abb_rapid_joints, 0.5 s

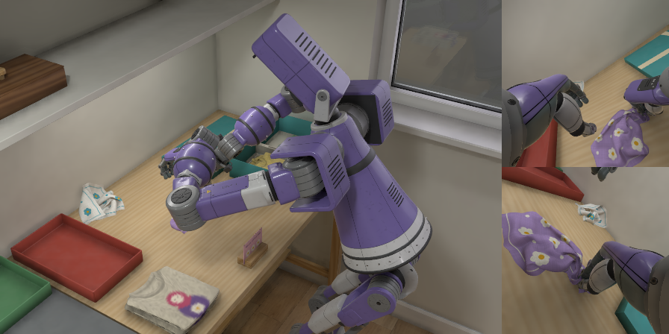R joints 102 33 -108 92 38 -39 61, 562 -52 16, 3 1 -100, 89 45 4, 0, tips 15 37 124, 21 49 125, 7 48 126, -12 47 122. L joints 94 35 -75 111 34 -82 69, 558 65 163, 10 -1 -99, -99 5 -10, 46, tips 15 -16 124, 21 -77 126, 4 -77 125, -13 -78 122. Torso joints 426. Base. Camera -444 1368 1281, 41 -73 -55, -87 -49 0
T_ROB_R: MoveAbsJ [102.1,32.6,-107.6,92.2,38.2,-39.3,61.4], vmax, fine, tool0;
T_ROB_R: g_MoveTo 0.0;
T_ROB_R: Set_thumb [15.0,36.6,124.5];
T_ROB_R: Set_index [21.0,48.7,125.1];
T_ROB_R: Set_middle [6.9,47.5,125.6];
T_ROB_R: Set_ring [-12.5,47.3,121.8];
T_ROB_L: MoveAbsJ [94.2,35.2,-74.6,110.6,33.8,-82.0,69.1], vmax, fine, tool0;
T_ROB_L: g_MoveTo 45.7;
T_ROB_L: Set_thumb [15.1,-16.4,124.2];
T_ROB_L: Set_index [21.0,-77.2,125.7];
T_ROB_L: Set_middle [4.0,-77.1,124.9];
T_ROB_L: Set_ring [-12.7,-78.2,121.8];
Set_torso [425.6];
Set_base [0.0,0.0,0.0];

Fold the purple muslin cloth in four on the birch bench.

T_ROB_R: MoveAbsJ [113.0,35.0,-119.8,89.9,60.6,-22.9,37.4], vmax, fine, tool0;
T_ROB_R: Set_thumb [19.1,69.9,107.8];
T_ROB_R: Set_index [18.8,29.8,115.7];
T_ROB_R: Set_middle [4.7,37.1,119.4];
T_ROB_R: Set_ring [-12.5,47.5,121.8];
T_ROB_L: MoveAbsJ [91.4,31.7,-75.9,110.5,28.9,-89.3,77.9], vmax, fine, tool0;
T_ROB_L: g_MoveTo 43.8;
T_ROB_L: Set_thumb [15.1,-17.4,124.2];
T_ROB_L: Set_index [21.0,-76.2,124.7];
T_ROB_L: Set_middle [4.0,-76.1,124.9];
T_ROB_L: Set_ring [-12.7,-77.2,121.8];
